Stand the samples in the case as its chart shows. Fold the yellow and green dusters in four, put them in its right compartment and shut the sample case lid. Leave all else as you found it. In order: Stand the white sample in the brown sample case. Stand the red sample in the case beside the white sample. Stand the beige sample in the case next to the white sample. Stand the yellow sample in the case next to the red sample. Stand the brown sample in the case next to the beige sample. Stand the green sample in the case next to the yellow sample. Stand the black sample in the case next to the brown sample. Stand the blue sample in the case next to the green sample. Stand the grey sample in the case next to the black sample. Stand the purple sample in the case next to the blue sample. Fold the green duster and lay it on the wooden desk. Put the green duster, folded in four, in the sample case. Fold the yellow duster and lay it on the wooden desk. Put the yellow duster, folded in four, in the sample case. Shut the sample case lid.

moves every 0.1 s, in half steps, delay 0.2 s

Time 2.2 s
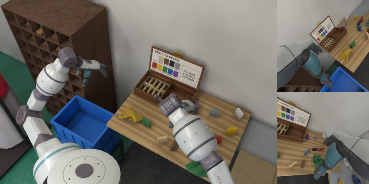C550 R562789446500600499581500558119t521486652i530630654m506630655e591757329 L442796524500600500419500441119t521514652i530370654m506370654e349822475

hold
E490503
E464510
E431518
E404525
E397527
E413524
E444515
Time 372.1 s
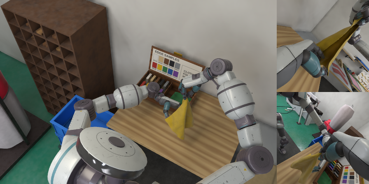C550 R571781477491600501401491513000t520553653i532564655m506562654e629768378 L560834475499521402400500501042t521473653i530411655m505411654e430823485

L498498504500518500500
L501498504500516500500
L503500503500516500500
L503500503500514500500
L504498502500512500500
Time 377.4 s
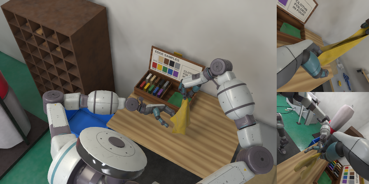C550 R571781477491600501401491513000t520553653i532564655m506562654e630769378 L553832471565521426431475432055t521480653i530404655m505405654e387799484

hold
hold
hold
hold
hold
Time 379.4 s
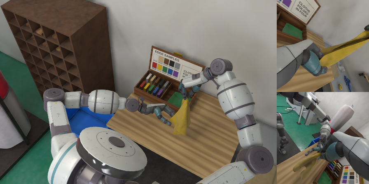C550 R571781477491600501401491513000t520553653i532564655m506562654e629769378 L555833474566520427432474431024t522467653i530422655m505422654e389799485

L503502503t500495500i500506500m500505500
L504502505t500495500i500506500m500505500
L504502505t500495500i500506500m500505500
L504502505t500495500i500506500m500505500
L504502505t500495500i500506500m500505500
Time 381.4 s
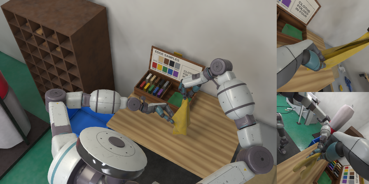C550 R571781477491600501401491513000t520553653i532564655m506562654e630769378 L557833475566520427432474431000t520451653i530437655m506442654e391800485

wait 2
R502500499500502500500
R503500497 L497498500501500502500
R505500493500506500500 L497496500504500502500
R506500492498508501500 L499494498505500503500
R509500489498512501500 L497494497508500506500
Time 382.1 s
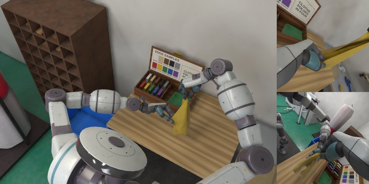C550 R571781477491600501401491514000t520553653i532564655m506562654e630769376 L556833475566521428432474431000t520451653i530437655m506442654e391798485

R512500487498514501500e514494470 L497490497509500508500
R514500483500518500500 L496488498511502509500
R516502479500522500500 L496488495511502509500e509432514
R519506476498524501500 L495486494515502511500
R522504474498526501500 L495482494517502511500
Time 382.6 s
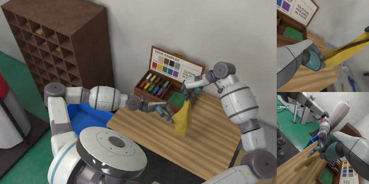C550 R573781474491600501403491524000t520553653i532565656m506562654e633768371 L556832475564529429433475430000t520451653i530437655m506442653e392789488

R524504472498530501500 L498480494517502514500
R524506472498532501500 L496482493517502514500
R524508472498530501500 L499480493517504514500
R524508472498530501500 L498484491517504514500
R524508472498530501500e517494433 L501482492517502514500
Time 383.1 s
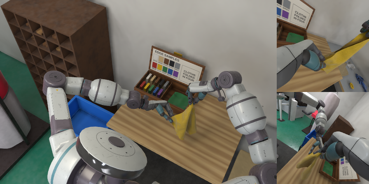C550 R579783467491600502414491550000t521553653i532565656m506562654e639769354 L554828473560546434435479427000t520450653i530437655m506442653e395767491

R524510472498532501500 L501482492519502513500
R522510471498530501500 L502480490519502513500e517468501
R522512471498530501500 L504482489519502516500
R525512471498530501500 L504482489519502516500
R525516471497532503500 L504484486517502514500
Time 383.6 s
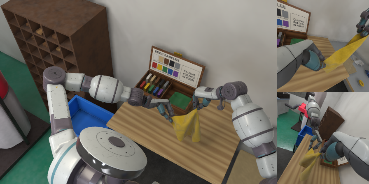C550 R585785460491600502430492571000t521553653i532565656m506562654e642767339 L554824472552562441436483425000t521450653i530436655m506442653e398759491

R524514472498532501500 L505484491517502514500
R522514474498532501500 L507482489517502514500
R524516472498530501500 L507484486517502514500
R525516471498530501500 L507484486517502514500
R524518472497530500500 L510484487517504514500e538460502
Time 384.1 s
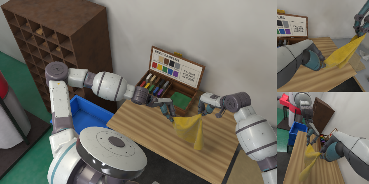C550 R591789453490599503452493587000t521553653i532565656m506562654e644768325 L555821470543576451437486423000t520449653i530436655m506441654e404752492

R524518472497532500500e500494450 L510484487519502513500e537458500
R522520471497532500500 L510484487519502513500
R524516472500530500500 L511482485517502514500
R522520471498530501500 L511484485517502514500
R524522472498530501500 L513486484517502514500
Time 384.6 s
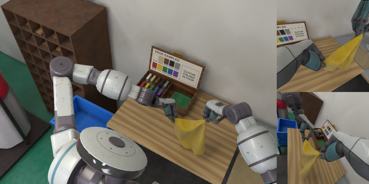C550 R597793446491600504477494597000t521553653i532565656m506562654e643767312 L557817467533587463437491423000t520449653i530436655m506441654e413743492

R524522472497532500500 L514484486517502514500
R524522472497532500500 L516486484519502516500
R524522472497530500500 L516484484520502514500e555450491
R524524472498530501500 L517486483519502513500e558452488
R521524472498530501500 L517486483517502514500
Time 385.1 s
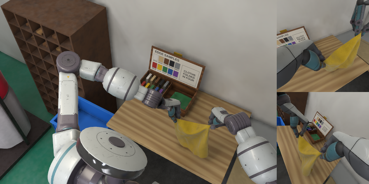C550 R603798440491600504501496600000t521553653i532565656m506562654e643768304 L559814464523594475437494423000t520449653i530436655m506441654e422735491

R522524474497530500500 L517486483516502513500
R519522476497526500500 L516486484516502513500
R517520480499524498500 L515488487515502511500
R513518481499520498500 L514492488511502509500
R513516484497516500500 L514492488509502508500
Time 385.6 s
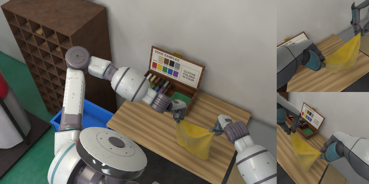C550 R609805432492600505528498596000t521553653i532565656m506561654e641769295 L563810460511599490436499423000t520449653i530436655m506441654e438724487

R511512488498512501500 L511494491508500506500
R506510492500510500500 L508494494507500505500
R505506493499508498500 L505498496504500505500
R502504496499506498500 L503498497
L502498499501500502500e506490495
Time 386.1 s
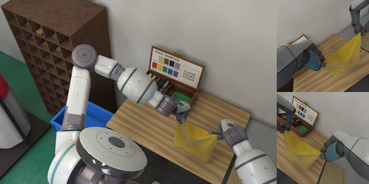C550 R611808429492600505540499592000t521553653i532565656m506561654e640770292 L566809458505600497435501424000t520449653i530436655m506441654e445720485

Le505494496
hold
hold
hold
hold
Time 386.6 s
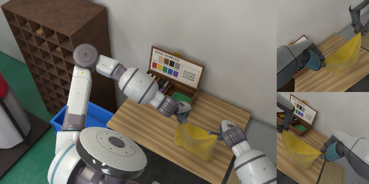C550 R612808429493600505542499591000t521553653i532565656m506561654e640770292 L566809458504600497435501424000t520449653i530436655m506441654e446719485

hold
hold
hold
hold
hold
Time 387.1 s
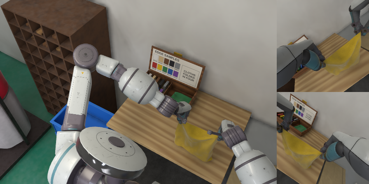C550 R612808429493600505542499591000t521553653i532565656m506561654e640770293 L566809458504600497435501424000t520449653i530436655m506441654e446719485

hold
hold
hold
hold
hold
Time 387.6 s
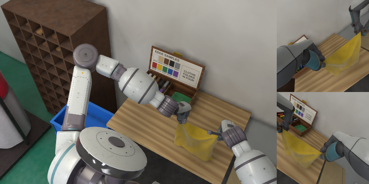C550 R612808429493600505542499591000t521553653i532565656m506561654e640770293 L566809458504600497435501424000t520449653i530436655m506441654e446719485

hold
hold
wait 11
R500502497 L499502498
R499506496500502500500 L497504497
R499510493 L496506495500498500500
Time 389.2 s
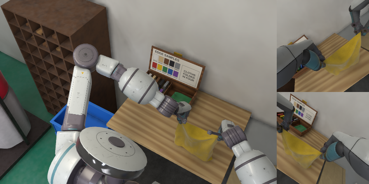C550 R612808429493600505542499591000t521553653i532565656m506561654e640770293 L566809458504600497435501424000t520449653i530436655m506441654e446719485

R499512493500504503500 L495506497500496500500
R499512490 L493508495500496500500
R498512488500504500500 L492510494500496500500
R498512488500504500500 L491512492500496500500
R499512490500504500500 L492510494500496500500
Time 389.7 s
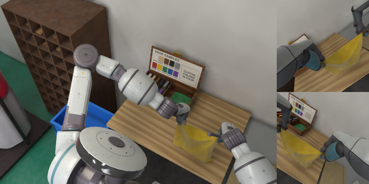C550 R612811426492600505544499590000t521553653i532565656m506561654e640771290 L564811456505600497437501422000t520449653i530436655m506441654e446720485

R499510493 L495508494
R500508494500502500500 L497504497500498500500
R500504497 L499502498
hold
hold
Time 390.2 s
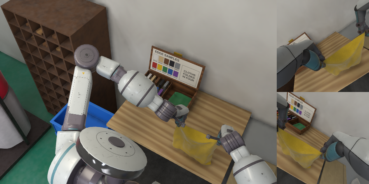C550 R611814425492600505546499589000t521553653i532565656m506561654e639771288 L563812455505600497439501421000t520449653i530436655m506441654e447720485

hold
hold
hold
hold
hold
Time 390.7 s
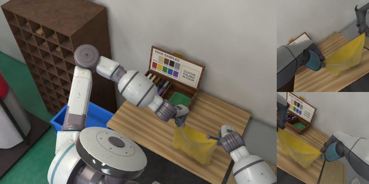C550 R611813425492600505546499589000t521553653i532565656m506561654e639771288 L563812455505600497439501421000t520449653i530436655m506441654e447720485

hold
R504506505 L502506506
R508510509 L506512510e507502499
R513518515e503498510 L510518518
R516522523 L514522522
R520526527 L516528528
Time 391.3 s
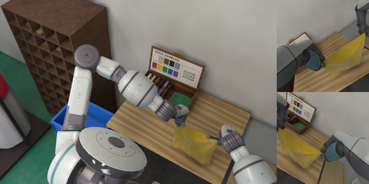C550 R612815425492600505546499589000t521553653i532565656m506561654e639771289 L564813456505600497439501421000t520449653i530436655m506441654e447721485

R520530530 L519530531
R524532529499502498500 L520532533498498501500e514518507
R523532530 L520534533
R523532530 L521532532
R522536529 L520536530
